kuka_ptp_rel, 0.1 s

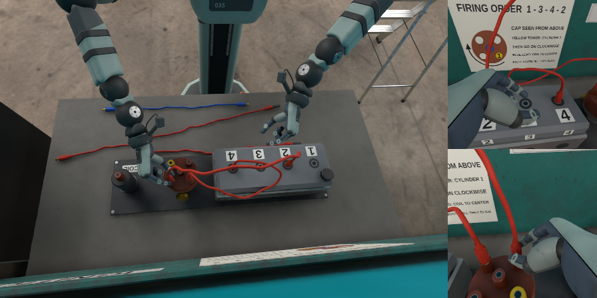R joints 116 41 32 87 -3 8 3, 674 -219 156, 33 70 -64, 90 -43 1, 4, tips 13 29 104, 13 53 106, 6 38 53, -9 37 47. L joints 125 35 42 110 11 20 10, 587 64 211, 20 -73 -65, -96 -27 0, 14, tips 13 -20 105, 13 -58 105, 5 -36 62, -8 -34 55. Torso joints 711. Base. Camera 863 -131 829, -37 10 -92, 9 99 7

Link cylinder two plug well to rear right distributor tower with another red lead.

R: GRIP(4.6)
R: SET_thumb({thumb_x -0.3, thumb_y -1.1, thumb_z 0.0})
R: SET_index({index_x 0.7, index_y 1.7, index_z -0.7})
L: GRIP(14.2)
